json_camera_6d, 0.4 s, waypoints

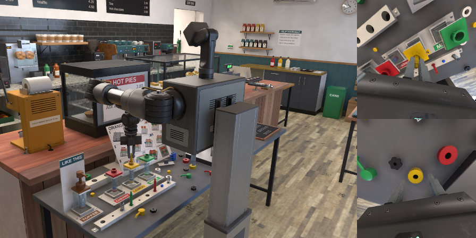R 94 271 1908, -3 96 29, -6 -29 96, 58. L -255 198 1612, -3 96 29, 99 -2 17, 11. Base. Camera 856, 3 -96 -29
{"right": {"position": [0.094, 0.271, 1.908], "rotation": [-0.998, -0.017, -0.065, -0.058, -0.290, 0.955], "gripper": 0.058}, "left": {"position": [-0.255, 0.198, 1.612], "rotation": [-0.167, -0.293, 0.941, 0.985, -0.018, 0.169], "gripper": 0.011}, "base": [0.000, 0.000, 0.000]}

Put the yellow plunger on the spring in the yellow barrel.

{"right": {"position": [0.093, 0.270, 1.908], "rotation": [-0.998, -0.018, -0.063, -0.055, -0.290, 0.955], "gripper": 0.058}, "left": {"position": [-0.256, 0.200, 1.612], "rotation": [-0.178, -0.292, 0.940, 0.984, -0.021, 0.179], "gripper": 0.028}, "base": [0.000, 0.000, -0.001]}
